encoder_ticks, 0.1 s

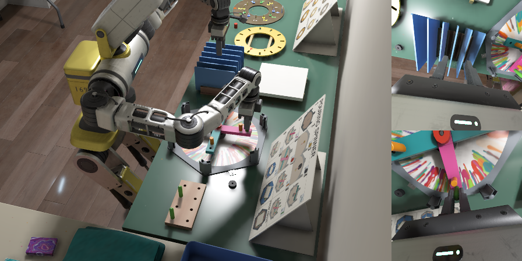R joints 86 10 -83 74 -96 94 68, 490 -5 92, 0 0 -100, 7 100 0, 12. L joints 117 75 -101 123 104 -99 45, 341 305 184, 0 0 -100, -7 -100 0, 41. Torso joints 347. Base. Camera 611 -1177 1227, -18 69 -70, 98 21 -5
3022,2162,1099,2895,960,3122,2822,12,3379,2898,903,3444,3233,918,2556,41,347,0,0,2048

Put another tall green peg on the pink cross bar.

3024,2162,1101,2894,963,3125,2820,0,3379,2898,902,3445,3232,919,2556,41,348,0,0,2048
